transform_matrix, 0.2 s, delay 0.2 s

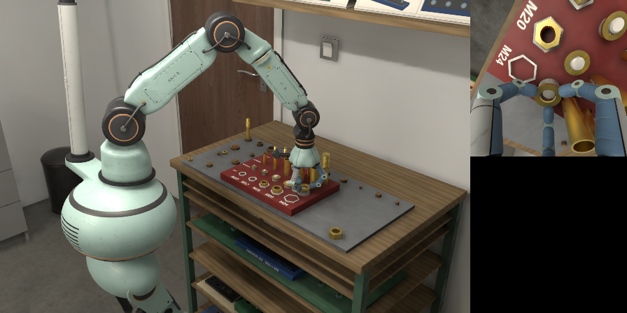R 436 -285 882, 1 0 -100, 98 18 1, 36, tips 0 -27 133, 22 13 133, -23 13 132. Base. Camera -628 -1214 1681, 58 69 -44, 76 -65 -3
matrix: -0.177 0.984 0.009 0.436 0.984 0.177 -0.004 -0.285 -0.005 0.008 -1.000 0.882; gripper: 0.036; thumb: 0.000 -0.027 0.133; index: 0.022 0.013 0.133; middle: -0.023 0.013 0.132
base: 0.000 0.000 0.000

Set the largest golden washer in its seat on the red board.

matrix: -0.177 0.984 0.009 0.438 0.984 0.177 -0.004 -0.284 -0.005 0.008 -1.000 0.879; gripper: 0.021; thumb: 0.000 -0.024 0.131; index: 0.019 0.011 0.131; middle: -0.020 0.011 0.131
